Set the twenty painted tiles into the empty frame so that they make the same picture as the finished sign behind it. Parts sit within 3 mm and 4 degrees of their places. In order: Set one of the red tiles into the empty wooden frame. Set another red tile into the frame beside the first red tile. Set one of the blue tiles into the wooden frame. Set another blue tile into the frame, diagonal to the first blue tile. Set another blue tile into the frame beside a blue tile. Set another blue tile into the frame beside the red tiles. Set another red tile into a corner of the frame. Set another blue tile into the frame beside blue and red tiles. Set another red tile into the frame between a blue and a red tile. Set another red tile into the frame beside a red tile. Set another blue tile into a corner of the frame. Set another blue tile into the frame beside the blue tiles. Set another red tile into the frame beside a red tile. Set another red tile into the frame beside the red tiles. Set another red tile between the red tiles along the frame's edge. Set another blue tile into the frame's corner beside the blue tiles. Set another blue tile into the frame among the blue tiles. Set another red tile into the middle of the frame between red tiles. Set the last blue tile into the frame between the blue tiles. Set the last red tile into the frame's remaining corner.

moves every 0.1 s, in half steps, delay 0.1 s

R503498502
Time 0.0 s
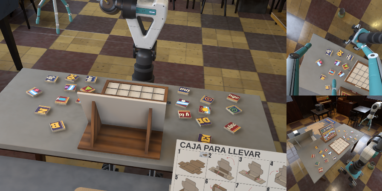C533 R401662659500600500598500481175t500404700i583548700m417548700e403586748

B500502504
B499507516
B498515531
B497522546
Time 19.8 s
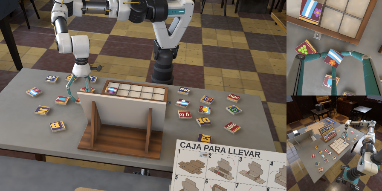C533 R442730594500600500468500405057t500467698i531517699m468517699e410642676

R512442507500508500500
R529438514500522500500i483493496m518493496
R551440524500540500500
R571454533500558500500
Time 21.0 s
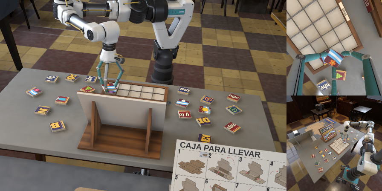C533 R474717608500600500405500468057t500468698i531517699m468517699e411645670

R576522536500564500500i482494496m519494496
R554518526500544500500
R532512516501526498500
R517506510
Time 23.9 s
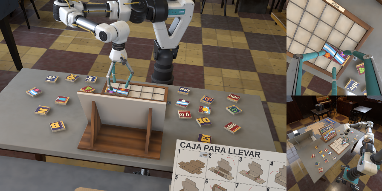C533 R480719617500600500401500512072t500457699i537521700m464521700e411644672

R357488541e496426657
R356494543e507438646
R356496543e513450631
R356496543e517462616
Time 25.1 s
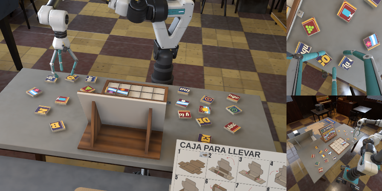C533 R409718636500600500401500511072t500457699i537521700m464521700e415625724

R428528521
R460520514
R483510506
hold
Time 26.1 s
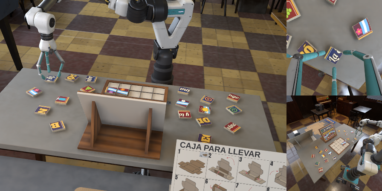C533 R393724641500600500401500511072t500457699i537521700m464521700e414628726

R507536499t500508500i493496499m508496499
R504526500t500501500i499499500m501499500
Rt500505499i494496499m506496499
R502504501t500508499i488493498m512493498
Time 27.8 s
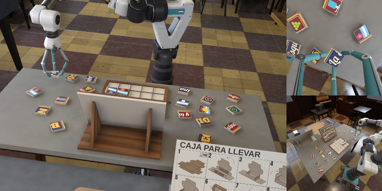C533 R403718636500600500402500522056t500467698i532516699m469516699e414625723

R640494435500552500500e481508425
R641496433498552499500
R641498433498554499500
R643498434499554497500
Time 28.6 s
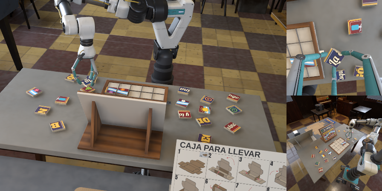C533 R448717614500600500431500572056t500468698i531517699m469517699e409630693

R642496436500554500500
R642496436498554499500
R642496436498554499500
R643498434498554499500e570600349
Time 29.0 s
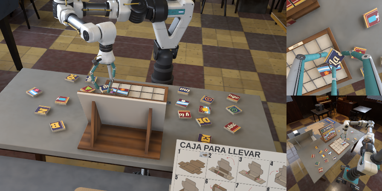C533 R472717602500600500456500590056t500468698i531517699m469517699e412646668

R643500434500554500500e587586351
R642504436500552500500
R639510437499552502500
R626518445497546501500
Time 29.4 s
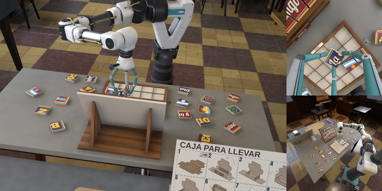C533 R495717591500600500485500599056t500468698i531517699m469517699e425662642

R604520455498538499500
R572518470498526499500t500506499i480495496m520495496
R541512484498516499500
R520506493
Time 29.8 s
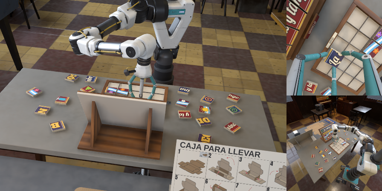C533 R513721583500600500509500600056t500468698i531517699m469517699e440670627

R507502499i481495496
hold
hold
hold
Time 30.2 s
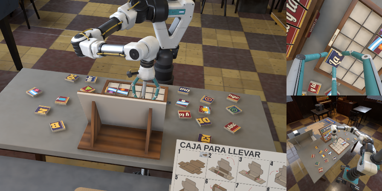C533 R516722581500600500512500599056t500468698i531518699m469517699e442671626

hold
Rm520495496
R501504503t500505499
R500518500500502500500
R500526500t500503499i490497498m510497498
R500522500t500501500i500500501m500499500
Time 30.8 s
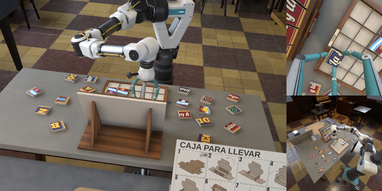C533 R516724581500600500512500599057t500468698i531518699m469518699e441671626

Rt500499500i501501500m499500500
Rt500498500i501501500m499501500
Rt500497500i501501499m499501500
Rt500497500i502501500m498502500
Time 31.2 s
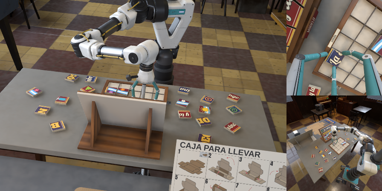C533 R515726581500600500513500599060t500466698i533519699m467518699e441672627

Rt500493501i504502500m496503500
Ri502502500m497502500
Rt500495501i501501500
R501498503
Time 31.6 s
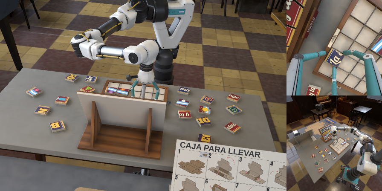C533 R515726581500600500513500599070t500459699i536521699m464521699e441672627

hold
hold
R501498503
hold
R501498503
hold
R501498503
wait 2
R499486502
R494474503
R474462501500496500500
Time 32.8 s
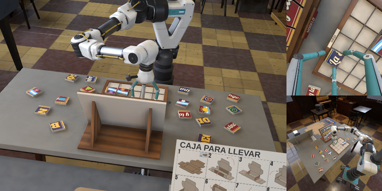C533 R515726581500600500513500599071t500458699i536521699m464521699e441672627

R446456502500490500500
R408456500500484500500
R376460499500480500500
R354472498499478502500
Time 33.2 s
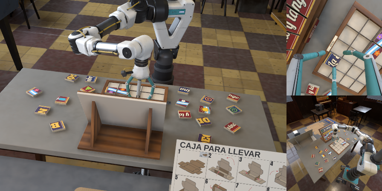C533 R507720581500600500508500600071t500458699i536521699m464521699e436668630

R343484493499476502500
R340492490501476503500
R340496483502474501500
R341496472500474500500
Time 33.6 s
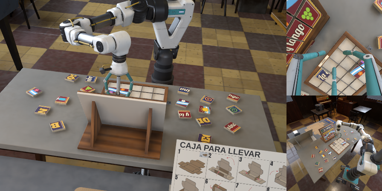C533 R482717580500600500495500600071t500458699i536521699m464521699e423661644

R344496459500474500500
R349496446499474502500
R356496434499474502500
R362498419499474502500
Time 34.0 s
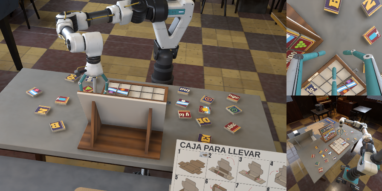C533 R456717573501600501480500598071t500458699i536521699m464521699e418656653

R371502406499474502500
R388514393499474502500
R406524387498476503500
R431530399498480503500
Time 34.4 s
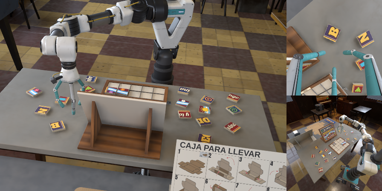C533 R433718558501600501466500594071t500458699i536521699m464521699e422659646

R452530418498484503500
R474522448
R488514472496494502500
hold
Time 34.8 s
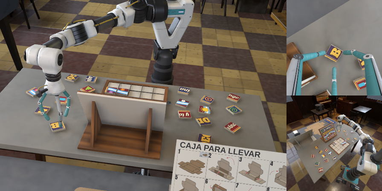C533 R423723543501600501457499590071t500458699i536521699m464521699e433660632

hold
hold
R503496502
hold
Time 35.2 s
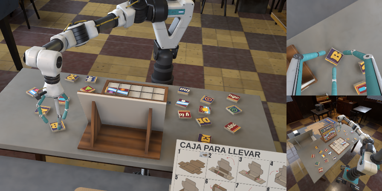C533 R422724541500600500456500590071t500458699i536521699m464521699e434661631

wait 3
R504496505
R504494505
hold
hold
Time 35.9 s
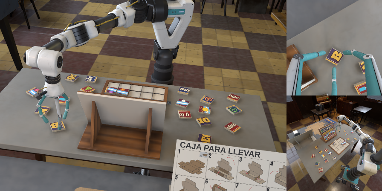C533 R423724541500600500456500590071t500458699i536521699m464521699e434661631

hold
R502500508500502500500
R500504512
R500518512
R501530507500502500500t500503500i498499500m502499500
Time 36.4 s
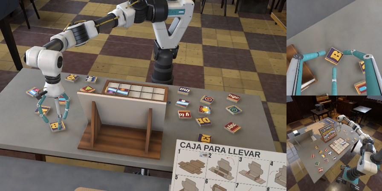C533 R423725542500600500457500590071t500458699i536521699m464521699e433661632

R502532504t500508500i493496500m507496500
R502524504t500501500i499499500m501499500
R502512504t500505499i493496499m507496499
Rt500509498i488493498m513493498
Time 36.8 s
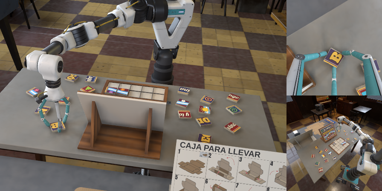C533 R423730542500600500457500590063t500462699i533519699m467519699e433663632

Rt500514497i482490496m518490496
hold
Rt500509498i482492496m517491496
hold
R502492504m517492497
R502476504m517493497
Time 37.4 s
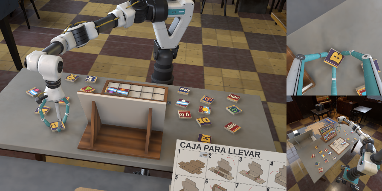C533 R423730542500600500458500591056t500468698i531517698m469517698e433663632

R505458507m518493497
R508440518500502500500
R521436540500506500500
R538440567500510500500
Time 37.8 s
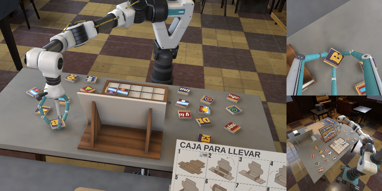C533 R423725543500600500458500591056t500468698i531517698m469517699e432661633

R560452594500514500500
R583470609500516500500t500507499i482494497m518493496
R606484613501518498500
R623494607501520498500
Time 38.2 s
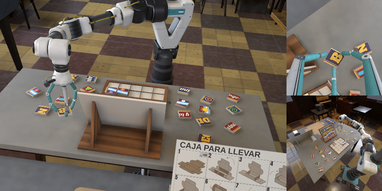C533 R431717555499600499464500593056t500468698i531517699m469517699e423659645

R635496595501520498500i481493496m519494496
R643498584501522498500
R650498572502522497500e503502495
R653498562502522497500e514512476
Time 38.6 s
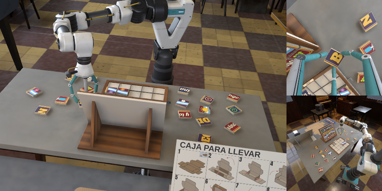C533 R452717571499600499475501597056t500468698i531517699m469517699e418656654

R656498554502520497500e523520460
R657498548501520498500
R660498542501520498500i481494496m519494496
R659496540501520498500
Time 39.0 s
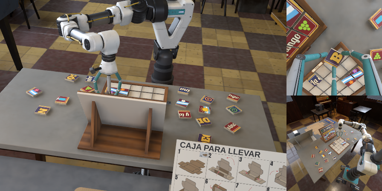C533 R477717581500600499487501599056t500468698i531517699m469517699e421659648

R660498538501520498500
R658500537500522500500
R657504539500522500500e584530417
R653510539501520498500i480495495m520495495e586516422
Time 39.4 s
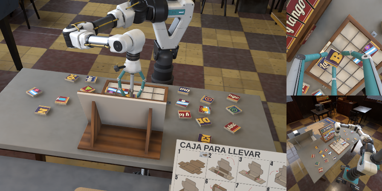C533 R503717587500600500499500600056t500468698i531517699m469517699e432666634

R636518540501518498500e577500433
R610522537501514498500e564500449
R578520528500510500500t500506499i481495496e545502466
R545512518t500505499
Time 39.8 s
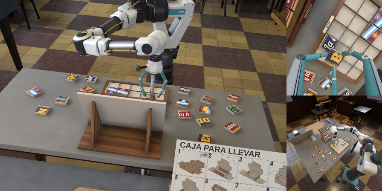C533 R527720592500600500509500600056t500469698i531518699m469518699e446668622

R522506510
R508502507501502498500i480494496
R502500504
Ri480495496
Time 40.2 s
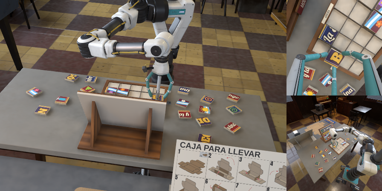C533 R532722595500600500512500599056t500469698i531518699m469518699e450668619

hold
hold
hold
Rt500504500m520495496
R502498501
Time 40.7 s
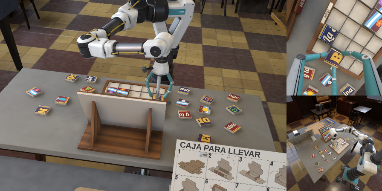C533 R532722595500600501512499599056t500469698i531518699m469518699e449668619

hold
hold
R501498503499500502500
hold
hold
